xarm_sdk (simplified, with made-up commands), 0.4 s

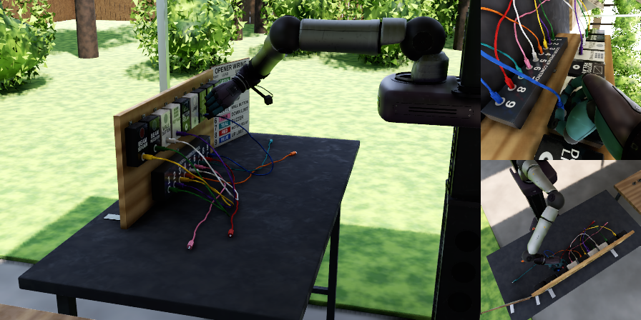R 702 -155 181, 76 3 -65, -4 100 0, 1, tips 19 35 106, 20 58 108, 6 45 63, -10 44 56, -22 42 51. Base. Camera 82 1642 645, 26 -92 -31, -96 -27 0
arm.set_servo_cartesian([702.0, -154.9, 181.0, -179.8, 49.2, -177.8])
arm.set_gripper_position(13)
arm.move_thumb(18.6, 35.0, 105.6)
arm.move_index(19.7, 57.8, 107.7)
arm.move_middle(6.4, 45.1, 62.7)
arm.move_ring(-10.0, 43.6, 55.6)
arm.move_little(-22.3, 42.3, 50.9)
base.move(0.0, 0.0, 0.0)

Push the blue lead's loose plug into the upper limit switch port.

arm.set_servo_cartesian([711.3, -153.3, 181.4, -179.9, 49.3, -177.7])
arm.set_gripper_position(0)
arm.move_thumb(19.6, 51.9, 95.6)
arm.move_index(22.0, 40.9, 96.6)
arm.move_middle(6.4, 45.1, 62.8)
arm.move_ring(-10.1, 43.8, 54.9)
arm.move_little(-21.3, 41.3, 50.7)
base.move(0.1, 0.0, 0.0)
